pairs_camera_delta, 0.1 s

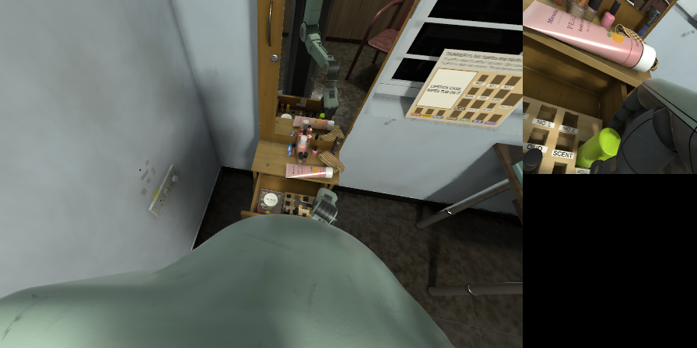R 258 148 972, -1 51 86, 52 -73 44, 29, tips 20 22 149, 20 90 150, 8 52 89, -14 48 79. Base. Camera 1005, 0 -51 -86

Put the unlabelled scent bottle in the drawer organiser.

position x=-14 y=-11 z=-4 rotation rx=-0.5 ry=-0.9 rz=-3.5 grip=+1 thumb thumb_x=+0 thumb_y=+0 thumb_z=+0 index index_x=+0 index_y=+0 index_z=+0 middle middle_x=+0 middle_y=+0 middle_z=+0 ring ring_x=+0 ring_y=+0 ring_z=+0 | base forward=+0 left=+0 turn_left=+0.0
